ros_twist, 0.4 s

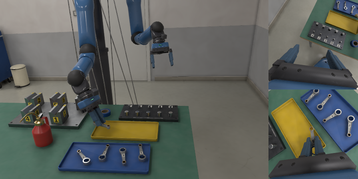R 445 -521 73, 50 4 -87, 9 -100 0, 15. L 475 -44 214, 40 -38 -83, -74 -68 -5, 94. Base. Camera 1126 -1084 597, -59 70 -40, 78 62 -6

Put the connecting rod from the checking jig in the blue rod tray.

right_twist: {linear: {x: 0.029, y: -0.071, z: 0.021}, angular: {x: 0.00, y: 0.00, z: -0.14}}
right_gripper: {position: 0.000}
left_twist: {linear: {x: 0.000, y: 0.000, z: 0.000}, angular: {x: 0.00, y: 0.00, z: 0.00}}
left_gripper: {position: 0.094}
cmd_vel: {linear: {x: 0.000, y: 0.000}, angular: {z: 0.000}}
